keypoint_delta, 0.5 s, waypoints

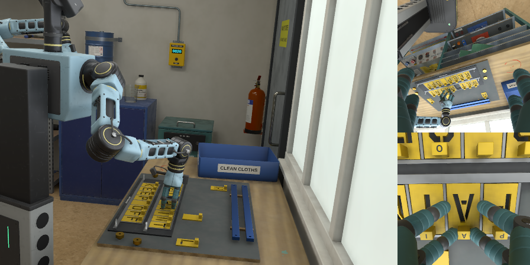R -66 614 1402, -12 99 1, 7 0 100, 30, tips 19 -23 131, 19 23 131, -19 14 129, -19 -14 129. L -536 207 1779, 30 94 -16, 44 1 90, 112, tips 19 66 131, 19 -66 131, -19 -66 131, -19 66 131. Base. Camera 652, 2 23 97, 100 -7 0

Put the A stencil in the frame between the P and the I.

R511482494499500487501500512t500494500i500506500m500514501r500486501 L500500500
